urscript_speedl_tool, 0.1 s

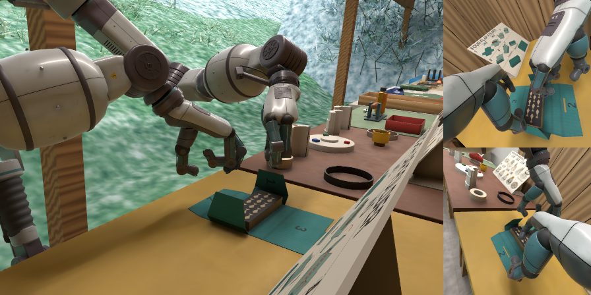R -9 264 701, 9 99 8, 99 -10 8, 31, tips 24 23 135, 24 93 137, 9 55 93. L 115 234 693, -1 99 -12, 2 12 99, 30, tips 24 -23 135, 24 -93 136, 9 -54 93. Base. Camera 335, 1 28 96, 100 -5 0

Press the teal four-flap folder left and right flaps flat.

speedl(in_tool([0.046, 0.032, 0.162, 0.00, 0.00, 0.00]), a=5) # right
rq_move(188) # right
set_thumb([0.000, 0.000, 0.000]) # right
set_index([0.000, 0.000, 0.000]) # right
set_middle([0.000, 0.000, 0.000]) # right
speedl(in_tool([0.022, -0.050, -0.028, -0.15, -0.01, 0.68]), a=5) # left
rq_move(189) # left
set_thumb([0.000, 0.000, 0.000]) # left
set_index([0.000, 0.000, 0.000]) # left
set_middle([0.000, 0.000, 0.000]) # left
set_base([0.000, 0.000, 0.00])
